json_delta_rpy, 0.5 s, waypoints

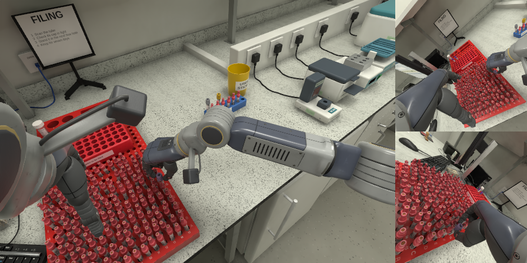R 688 51 86, 14 14 -98, 69 70 20, 10, tips 15 28 124, 16 62 125, 6 45 63, -10 42 56, -22 42 51. L 582 183 286, 0 0 -100, -100 0 0, 96, tips 15 12 123, 21 -106 124, 4 -106 125, -13 -107 122, -28 -104 102. Camera 351 123 555, 61 -37 -70, -57 -82 -6

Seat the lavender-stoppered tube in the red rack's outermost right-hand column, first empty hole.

{"right": {"position": {"x": -0.3, "y": -0.3, "z": 16.9}, "grip": 0.12, "thumb": {"thumb_x": 0.1, "thumb_y": -0.2, "thumb_z": 0.0}, "index": {"index_x": -0.8, "index_y": 4.0, "index_z": 0.1}, "middle": {"middle_x": 0.1, "middle_y": -0.8, "middle_z": 8.5}, "ring": {"ring_x": 0.1, "ring_y": -2.0, "ring_z": 8.1}, "little": {"little_x": -0.2, "little_y": -1.2, "little_z": 6.1}}, "left": {"position": {"x": -0.3, "y": -0.1, "z": 0.3}, "rotation": {"roll": 0.0, "pitch": -0.1, "yaw": 0.0}}}
